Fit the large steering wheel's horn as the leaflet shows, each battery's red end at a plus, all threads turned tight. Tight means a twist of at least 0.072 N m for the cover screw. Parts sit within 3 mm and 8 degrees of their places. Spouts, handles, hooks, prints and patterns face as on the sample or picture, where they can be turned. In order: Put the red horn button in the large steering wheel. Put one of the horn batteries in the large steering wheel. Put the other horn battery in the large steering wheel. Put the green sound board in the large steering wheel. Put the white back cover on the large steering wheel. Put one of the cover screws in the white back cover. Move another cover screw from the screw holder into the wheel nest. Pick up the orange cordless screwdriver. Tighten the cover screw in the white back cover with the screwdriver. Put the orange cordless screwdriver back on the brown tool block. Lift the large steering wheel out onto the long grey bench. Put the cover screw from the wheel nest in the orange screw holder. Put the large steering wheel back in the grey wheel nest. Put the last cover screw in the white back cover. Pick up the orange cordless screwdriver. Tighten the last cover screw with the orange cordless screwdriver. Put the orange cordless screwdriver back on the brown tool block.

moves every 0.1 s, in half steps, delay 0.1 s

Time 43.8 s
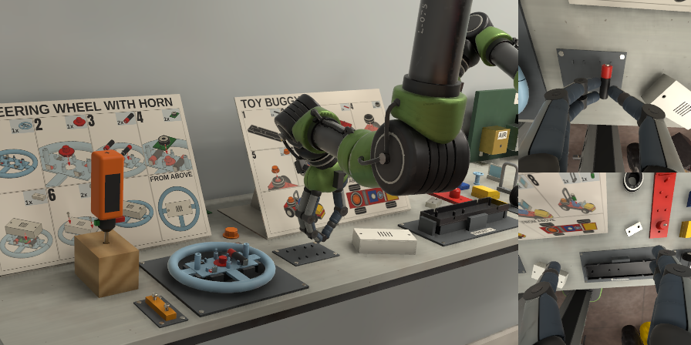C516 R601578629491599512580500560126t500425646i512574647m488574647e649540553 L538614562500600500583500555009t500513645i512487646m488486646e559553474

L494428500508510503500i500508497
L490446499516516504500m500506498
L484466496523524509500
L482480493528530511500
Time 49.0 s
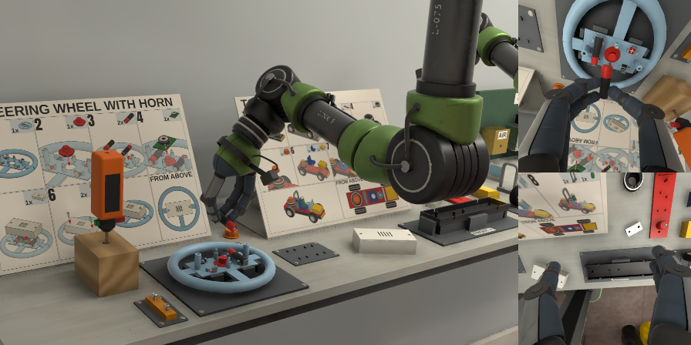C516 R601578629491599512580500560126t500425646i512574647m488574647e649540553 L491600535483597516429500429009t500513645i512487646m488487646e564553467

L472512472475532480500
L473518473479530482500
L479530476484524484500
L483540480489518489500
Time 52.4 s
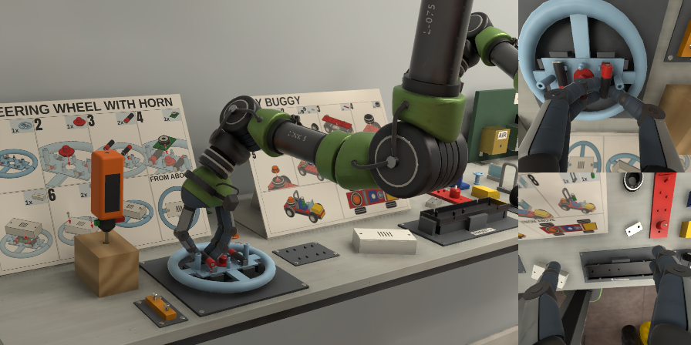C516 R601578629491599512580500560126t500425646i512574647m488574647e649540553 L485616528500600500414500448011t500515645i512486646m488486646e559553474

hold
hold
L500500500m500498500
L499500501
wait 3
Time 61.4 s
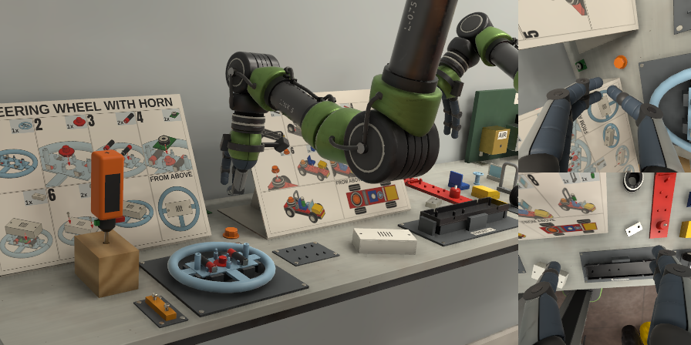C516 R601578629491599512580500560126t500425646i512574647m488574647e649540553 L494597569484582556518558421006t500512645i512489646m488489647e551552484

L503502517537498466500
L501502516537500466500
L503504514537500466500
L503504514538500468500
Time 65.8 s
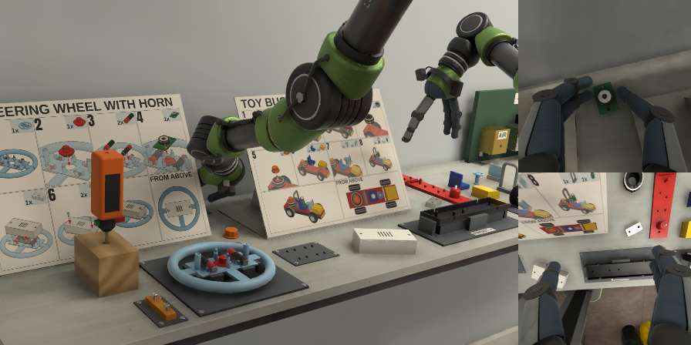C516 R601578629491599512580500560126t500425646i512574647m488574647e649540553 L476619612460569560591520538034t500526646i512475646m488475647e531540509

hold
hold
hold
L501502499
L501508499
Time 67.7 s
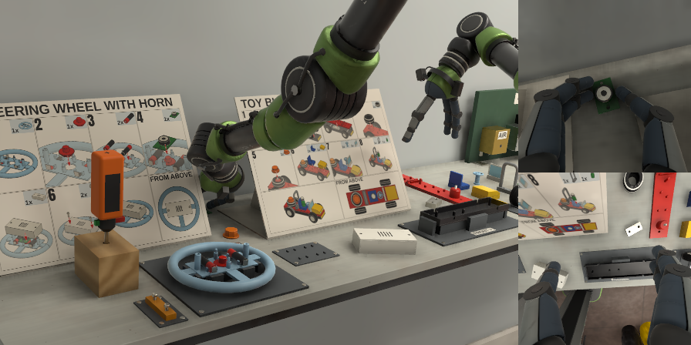C516 R601578629491599512580500560126t500425646i512574647m488574647e649540553 L476623612460570560591520538028t500523646i512478647m488478647e529538512

Lt500492497i500506498m500507498
Lt500493498i500505499m500506498
Lt500498500i500502500m500504499
Lt500500501i500498501
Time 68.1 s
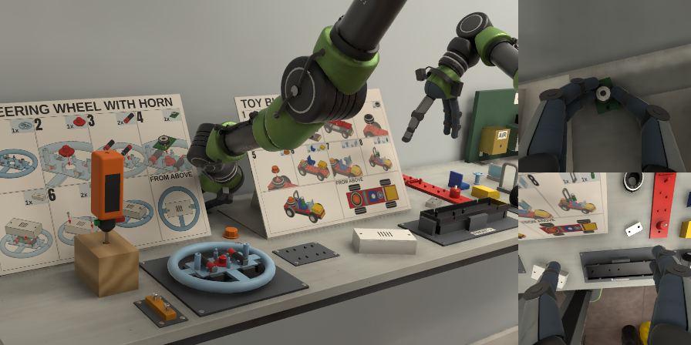C516 R601578629491599512580500560126t500425646i512574647m488574647e649540553 L476623612460570559591520538018t500518644i512485645m488480646e529538512

hold
Lt500498499i500499500m500505499
Lt500497499i500501500
Lt500498499i500501500
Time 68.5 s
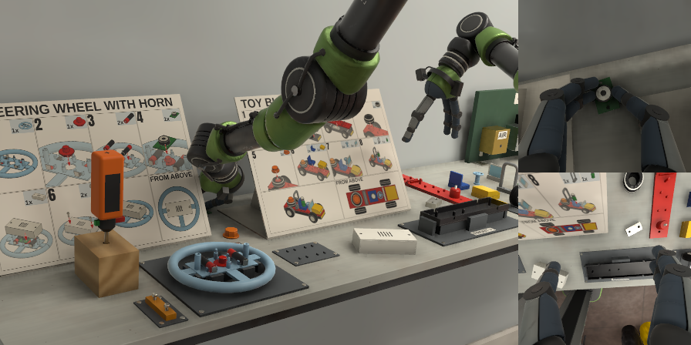C516 R601578629491599512580500560126t500425646i512574647m488574647e649540553 L476623612460570559590520538020t500519645i512483646m488480646e529539512

hold
L501496499
L501492499
L501486499
L501482499
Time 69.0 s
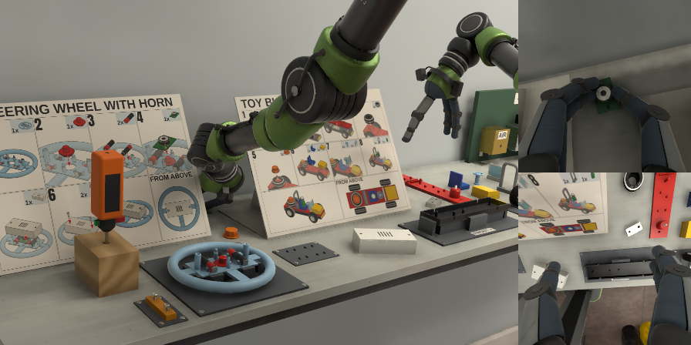C516 R601578629491599512580500560126t500425646i512574647m488574647e649540553 L476623612460570559590520538020t500519645i512484646m488480647e529539512

L501482499
L503484497
L501486499
L501490499
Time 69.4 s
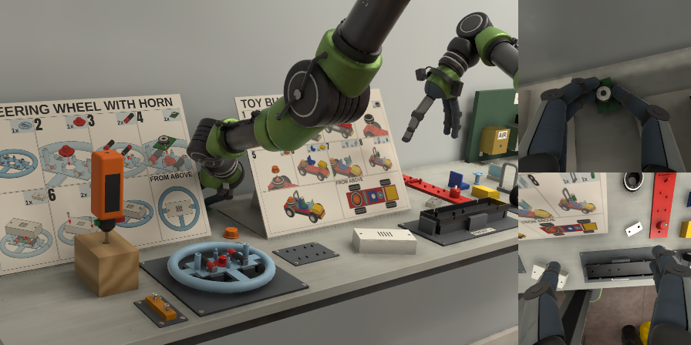C516 R601578629491599512580500560126t500425646i512574647m488574647e649540553 L476621612460570559591520538020t500519645i512484646m488480647e530540510

hold
hold
L507494499507506504500
L513492499513512507500
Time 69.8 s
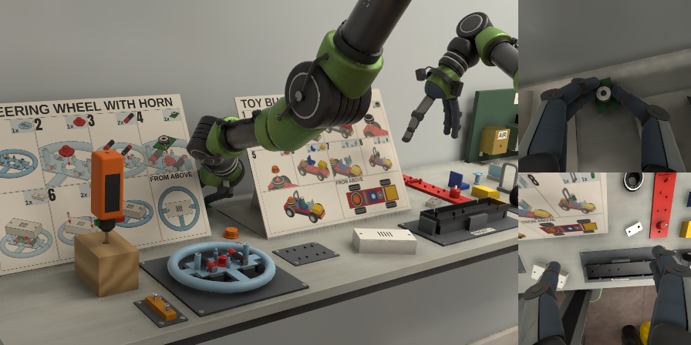C516 R601578629491599512580500560126t500425646i512574647m488574647e649540553 L476620612460570559590520538020t500519645i512484646m488480647e531540510

L520488497521518510500
L524482496527524513500
L527480490531528514500
L527476485534530517500
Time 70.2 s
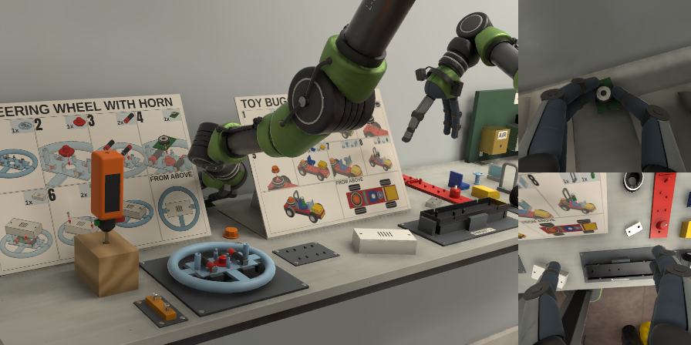C516 R601578629491599512580500560126t500425646i512574647m488574647e649540553 L478618612462564567592521533020t500519645i512484646m488480647e532542507

L528474477534532517500
L527470476532532518500
L528472475530532521500
L527472476528532526500
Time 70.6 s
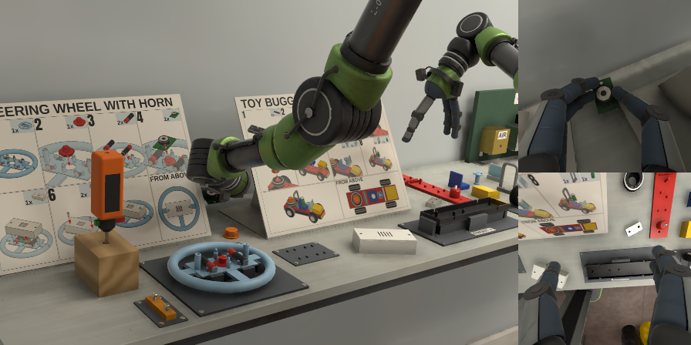C516 R601578629491599512580500560126t500425646i512574647m488574647e649540553 L483614610472544585595525519020t500519645i512484646m488480647e534544501

L528476477525530528500
L527476482521528533500
L524480482517526537500
L521484479513524538500
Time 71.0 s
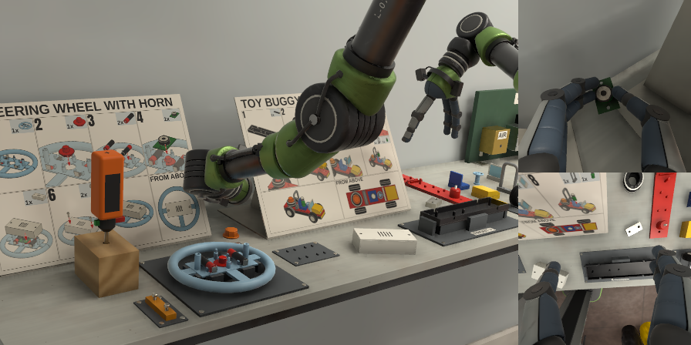C516 R601578629491599512580500560126t500425646i512574647m488574647e649540553 L488609606482527595592538507020t500519645i512484646m488480647e535546498

L514484469508520537500
L509482460503514534500
L504482448499508527500
L503480441497502520500
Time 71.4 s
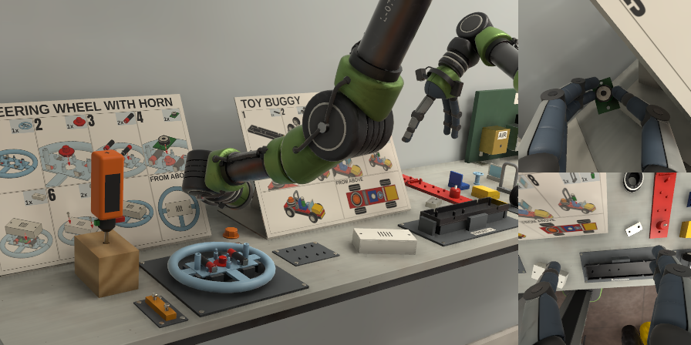C516 R601578629491599512580500560126t500425646i512574647m488574647e649540553 L491607602489518598582557498020t500519645i512484646m488480647e538548493

L503480432494498511500
L503480426492494506500
L503482418490490499500
L503482412487486493500
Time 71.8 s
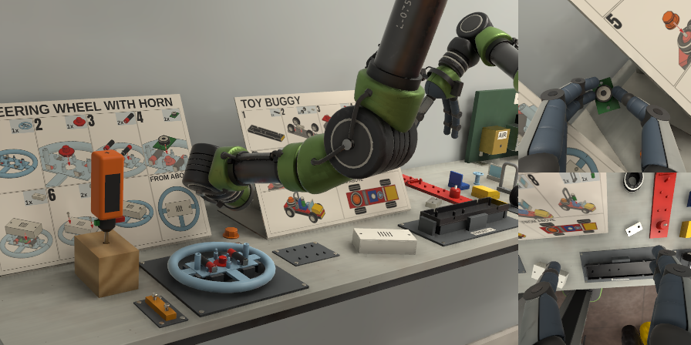C516 R601578629491599512580500560126t500425646i512574647m488574647e649540553 L491604591488520597577564496020t500519645i512484646m488481647e546551484

L506484407486484489500
L507484405484480484500m500506499
L507488402483478480500t500497499m500506498
L507490402482474479500t500496499i500502499m500507498
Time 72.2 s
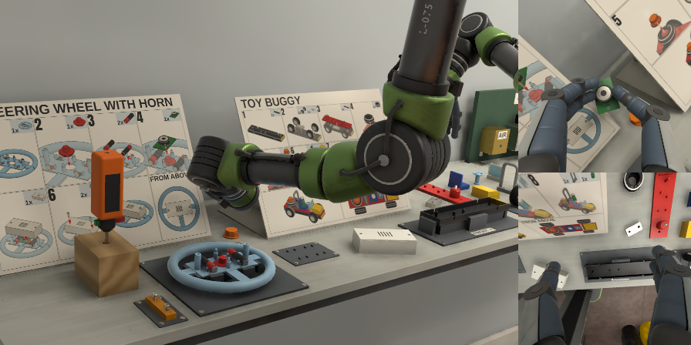C516 R601578629491599512580500560126t500425646i512574647m488574647e649540553 L491601578482528594580560497020t500519645i512484646m488481647e556553475

L507492402482474476500t500495498
L507494402482472473500t500494498i500503499m500508497
L507498402480472472500t500493498
L506500404479470470500m500509497
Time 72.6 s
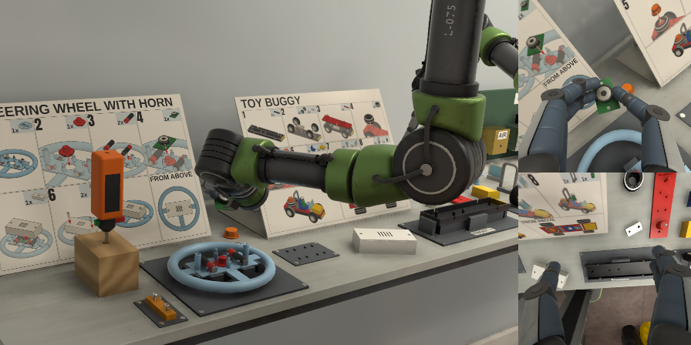C516 R601578629491599512580500560126t500425646i512574647m488574647e649540553 L492600559472542586588548505018t500519645i512486645m488481647e566553469

L507502405480470469500
L507506405480468469500i500501500
L507510411482470470500
L504516419482472473500
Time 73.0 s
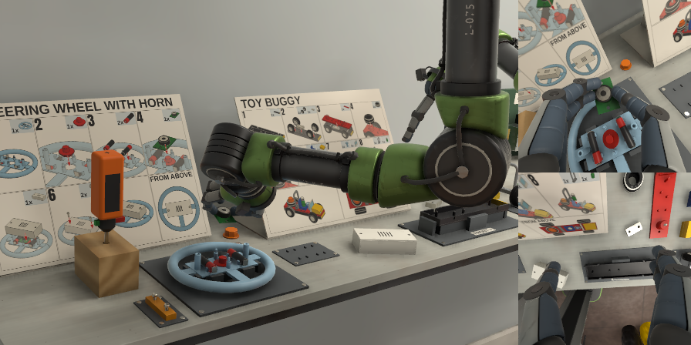C516 R601578629491599512580500560126t500425646i512574647m488574647e649540553 L493601543467557575593533516017t500518645i512487645m488481646e575552467

L504524436486478477500
L503534455490486484500t500497500i500498501m500507498
L501536473494492492500t500499500i500496501m500505498
L501534487
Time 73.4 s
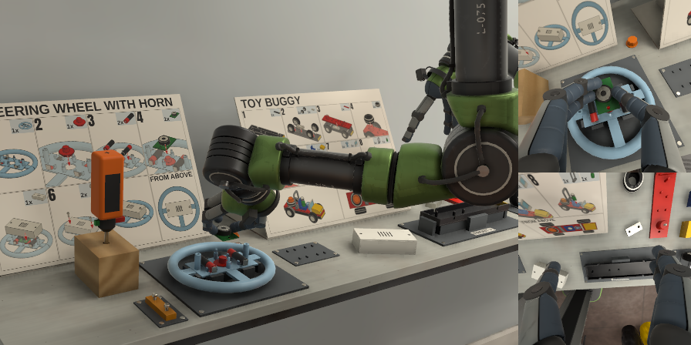C516 R601578629491599512580500560126t500425646i512574647m488574647e649540553 L494604532466567565594522526017t500518645i512488645m488481646e578551467

L501522496
Lt500497499i500499500m500505499
L501502499
hold
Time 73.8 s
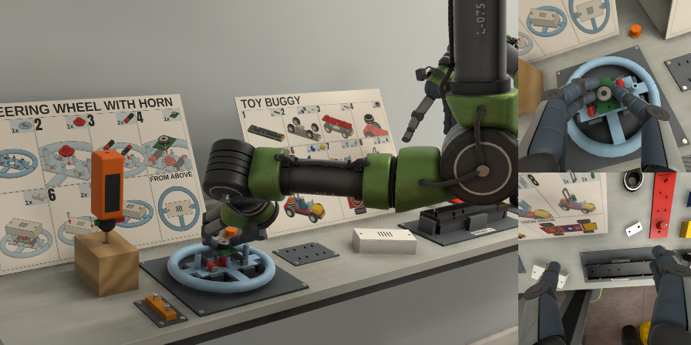C516 R601578629491599512580500560126t500425646i512574647m488574647e649540553 L494610530466570563594520528020t500520645i512484646m488481646e578551468

hold
L500500497500502500500
L500502497500504500500
L500506497500506500500
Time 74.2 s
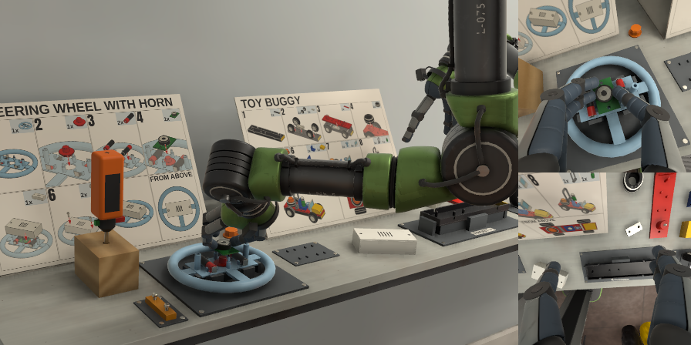C516 R601578629491599512580500560126t500425646i512574647m488574647e649540553 L494610530466570563594520528020t500520645i512484646m488481646e578551468

L500508500
L500510500
L501512499
L501512499
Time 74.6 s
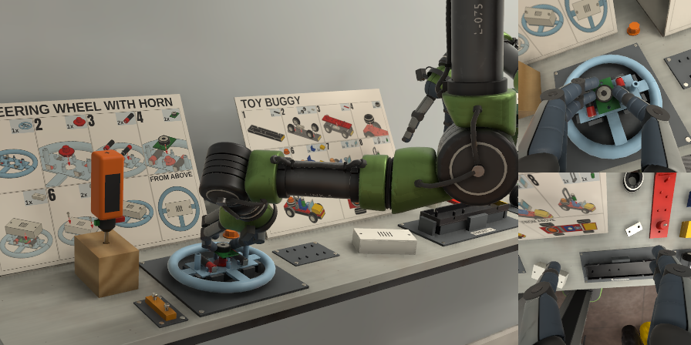C516 R601578629491599512580500560126t500425646i512574647m488574647e649540553 L494611530468570564595520525020t500520645i512484646m488481646e577551468

L501512499
L501510499
hold
hold
